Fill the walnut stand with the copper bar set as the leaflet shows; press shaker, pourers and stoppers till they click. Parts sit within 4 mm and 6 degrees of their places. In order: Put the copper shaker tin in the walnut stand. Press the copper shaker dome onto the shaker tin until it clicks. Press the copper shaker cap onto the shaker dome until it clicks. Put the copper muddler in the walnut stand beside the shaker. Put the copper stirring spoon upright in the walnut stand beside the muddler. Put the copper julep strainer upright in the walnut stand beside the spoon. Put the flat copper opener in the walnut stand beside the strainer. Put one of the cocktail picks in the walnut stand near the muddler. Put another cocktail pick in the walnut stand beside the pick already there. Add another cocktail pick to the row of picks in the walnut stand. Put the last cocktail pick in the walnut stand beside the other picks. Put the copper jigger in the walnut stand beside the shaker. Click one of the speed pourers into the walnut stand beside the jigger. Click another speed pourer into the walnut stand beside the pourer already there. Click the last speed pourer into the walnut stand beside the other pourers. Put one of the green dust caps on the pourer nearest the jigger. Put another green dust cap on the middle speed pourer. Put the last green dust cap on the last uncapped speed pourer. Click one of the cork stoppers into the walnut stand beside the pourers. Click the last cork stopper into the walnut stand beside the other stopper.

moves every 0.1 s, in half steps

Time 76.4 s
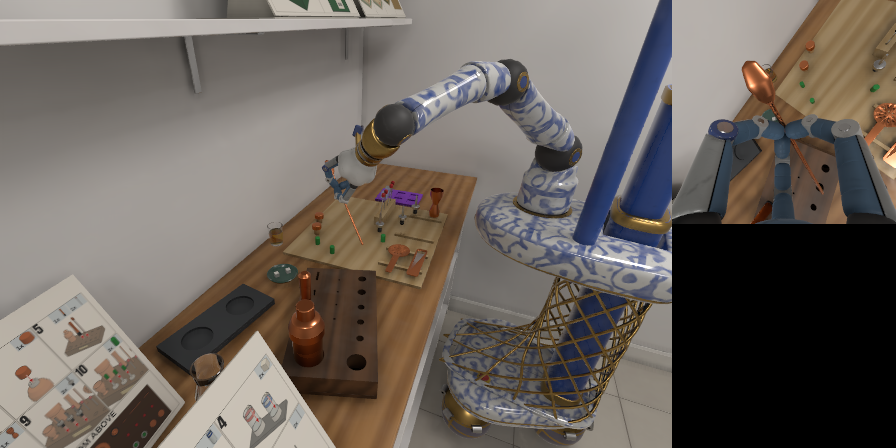C530 R498588445455572552579560486002t500492633i509505633m492502633e591530459

R490488455519448520500
R488490453517448522500
R486490454515448524500
R487490451514448526500
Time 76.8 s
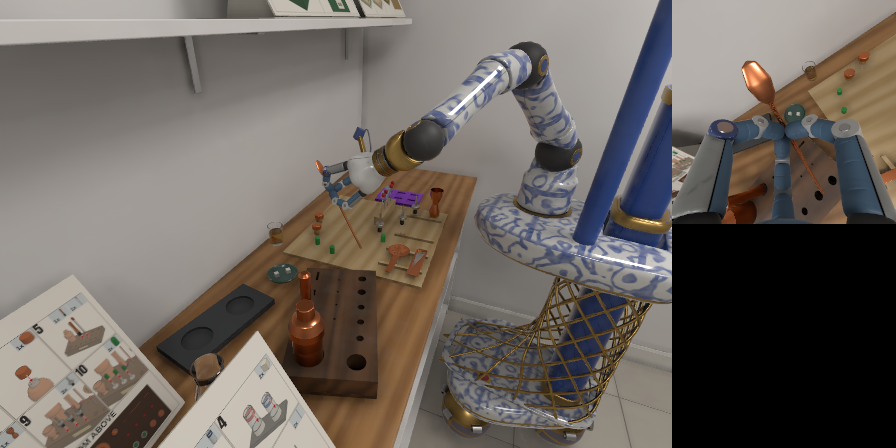C530 R494586435427557538567571523002t500492633i509505633m492502633e599522458

R485490450510450529500
R483492446508450531500
R482494444506454531500
R482496442504462532500
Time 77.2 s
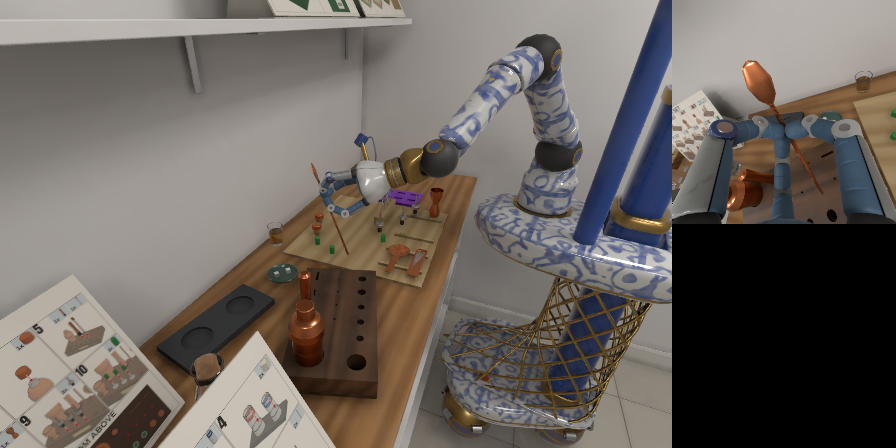C530 R491584423408538513539580546002t500492633i509505633m492502633e604518457

R478502428503474536500
R472510411501486540500
R469526403501494538500
R471540409501498534500
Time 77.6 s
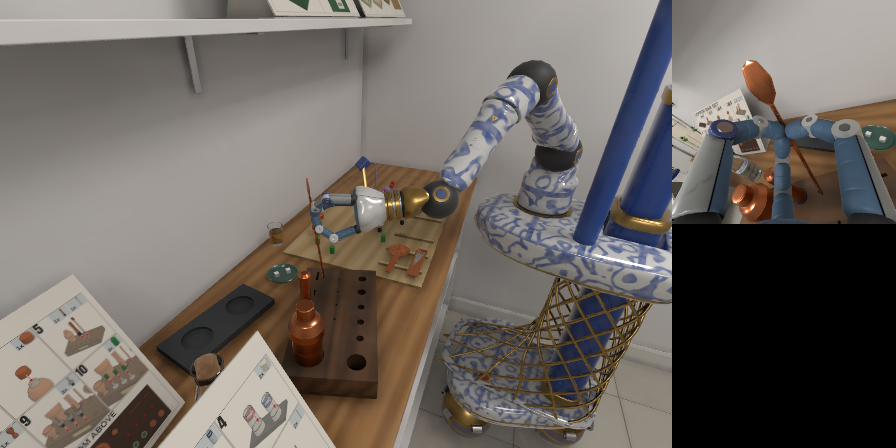C530 R485587404401513504514585551002t500492633i509505633m492502633e600529446

R479554436499500524500
R489562463498500514500
R494550487
R497534494
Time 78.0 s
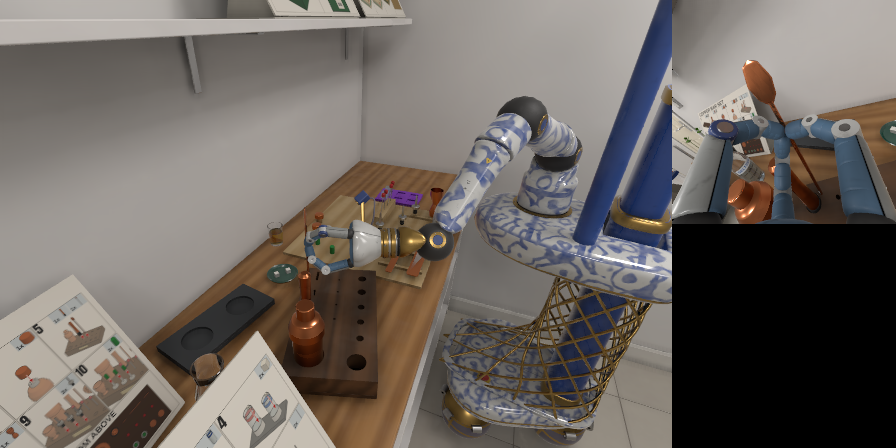C530 R482598397400505504506586550002t500492633i509505633m492502633e595545437

R500516500
hold
hold
hold
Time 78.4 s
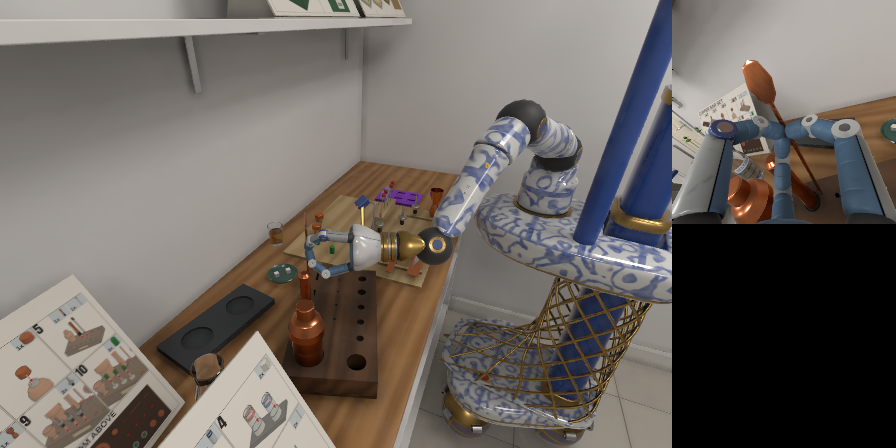C530 R482599397400505504506586550002t500492633i509505633m492502633e595547437

hold
hold
R500498502
hold
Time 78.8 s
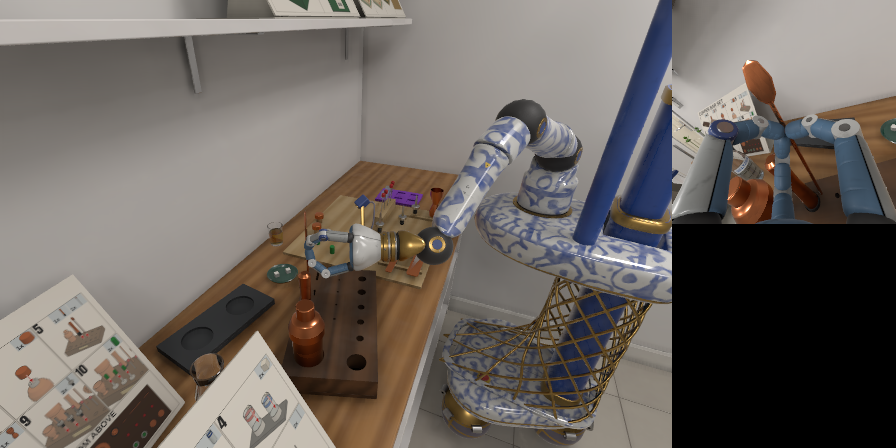C530 R482599397400505504506586550002t500492633i509505633m492502633e595547437

hold
R500498500
hold
hold
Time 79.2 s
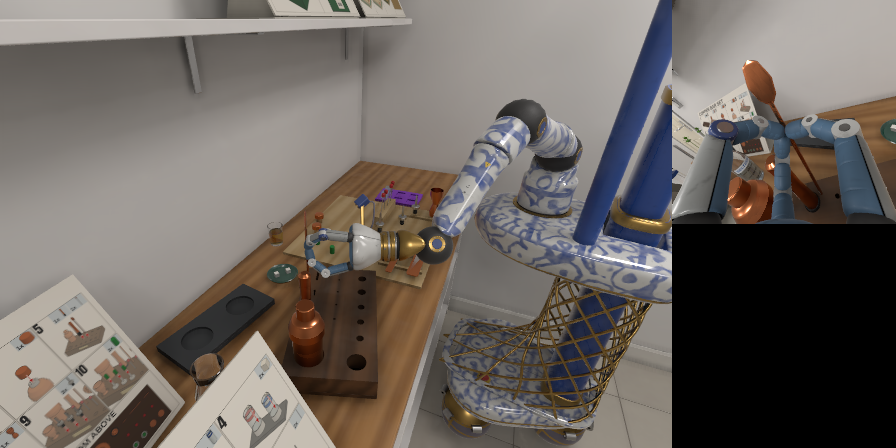C530 R482599397400505504506586550002t500492633i509505633m492502633e595547437

R502498500
hold
hold
R500498502
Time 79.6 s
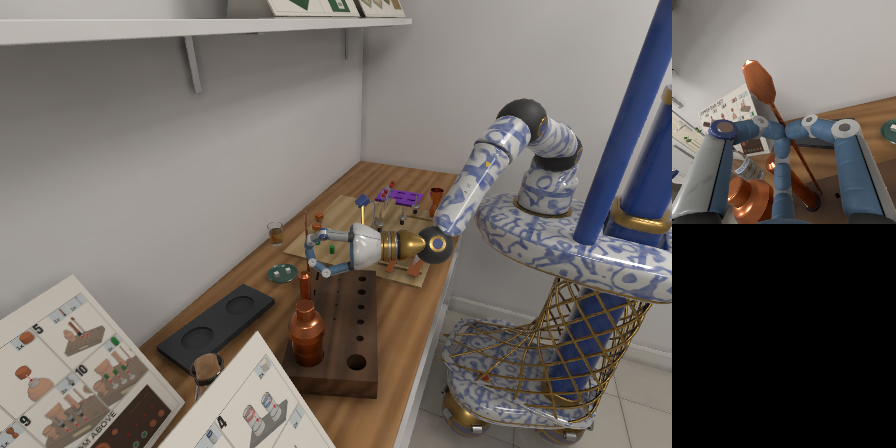C530 R482599397400505504506586550002t500492633i509505633m492502633e595547437

hold
hold
hold
hold
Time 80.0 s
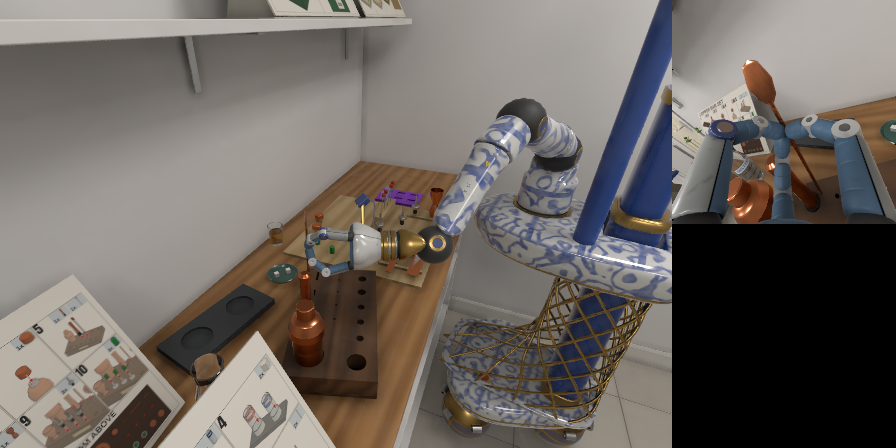C530 R482599397400505504506586550002t500492633i509505633m492502633e595546437

hold
hold
hold
R502500502508506501500
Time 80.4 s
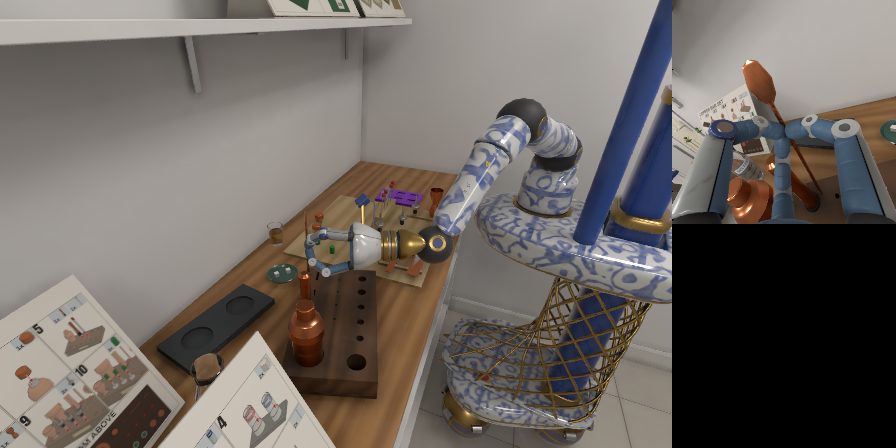C530 R482599397400504504506586550002t500492633i509505633m492502633e595546437

R503502504514510502500
R503504504516512500500
R501502504512510500500
R500500502
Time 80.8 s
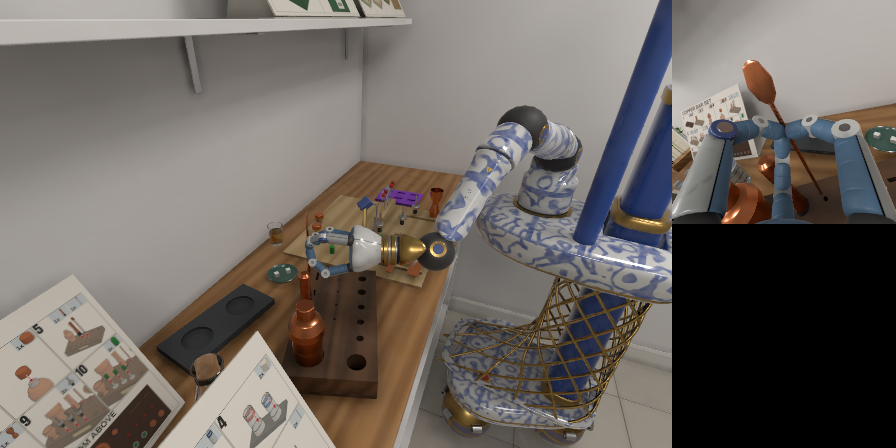C530 R483599398401503512509581558002t500492633i509505633m492502633e595550435

R500500500502502500500
hold
hold
hold
